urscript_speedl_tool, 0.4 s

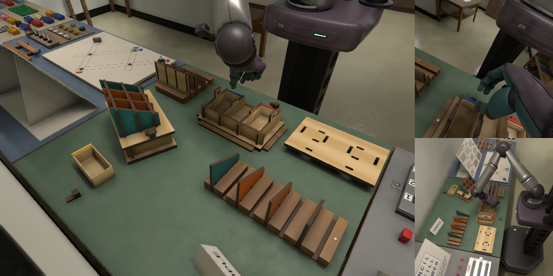R 77 404 654, -14 95 26, 61 -12 78, 19, tips 15 30 125, 23 63 125, 7 64 125, -10 40 66, -22 39 60. Base. Camera 1277, -2 69 72, 100 2 0

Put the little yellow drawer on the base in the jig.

speedl(in_tool([0.001, 0.000, -0.003, 0.00, 0.00, 0.00]), a=5)
rq_move(206)
set_thumb([0.000, 0.000, 0.000])
set_index([0.000, 0.000, 0.000])
set_middle([0.000, 0.000, 0.000])
set_ring([0.000, 0.000, 0.000])
set_little([0.000, 0.000, 0.000])
set_base([0.000, 0.000, 0.000])
